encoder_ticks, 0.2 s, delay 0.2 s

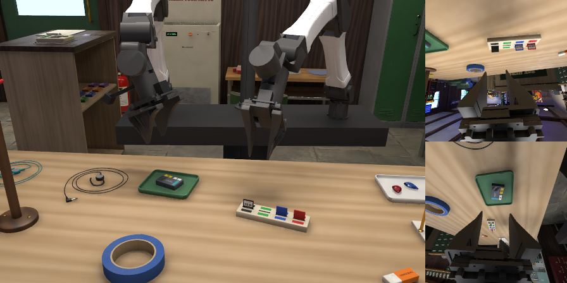R joints 1 12 101 53 68 -57, 419 -264 132, 22 38 -90, -87 49 0, 56. L joints 38 31 87 18 101 12, 503 -12 124, 66 -27 -70, 36 93 -2, 40. Camera 1288 -108 484, -92 -1 -39, -1 100 0
2060,2185,3200,2649,2824,1401,56,2475,2398,3036,2248,3194,2190,40

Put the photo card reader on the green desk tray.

2060,2184,3198,2656,2824,1401,56,2475,2398,3036,2248,3194,2190,40
